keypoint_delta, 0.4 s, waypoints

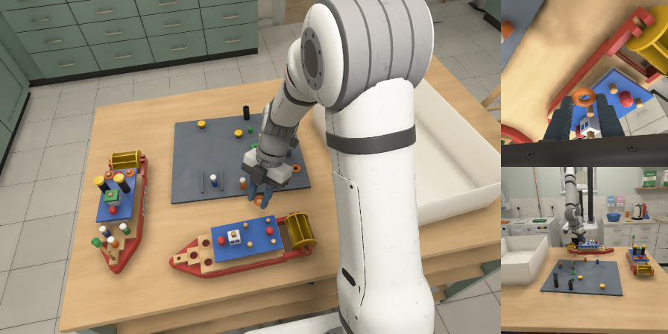R -11 674 414, -23 92 -31, 80 0 -61, 28. Base. Camera 796, -4 79 61, 100 5 0

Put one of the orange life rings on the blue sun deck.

R514494432529499468518498501 B500500500
